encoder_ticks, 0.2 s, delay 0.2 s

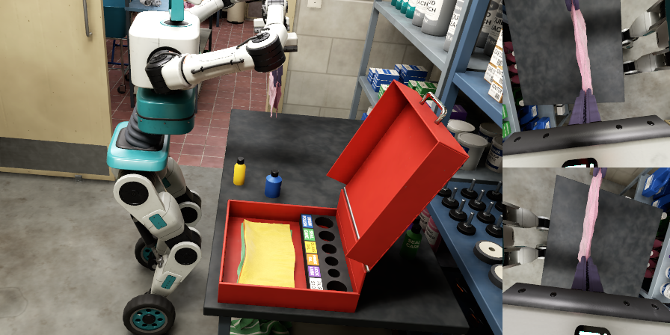R joints 113 26 -85 104 -73 91 -6, 415 -36 247, 15 13 -98, 99 -7 14, 2. L joints 116 48 -89 109 -69 91 -31, 428 166 247, 13 -16 -98, -99 7 -14, 2. Torso joints 325. Base. Camera 136 -1497 780, 13 85 -51, 99 -10 9
3334,2340,1086,3233,1216,3080,1981,2,3365,2598,1032,3291,1259,3087,1694,2,325,0,0,2048

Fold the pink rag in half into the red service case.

3334,2340,1086,3233,1215,3080,1980,1,3366,2598,1032,3291,1258,3088,1695,2,325,0,0,2045
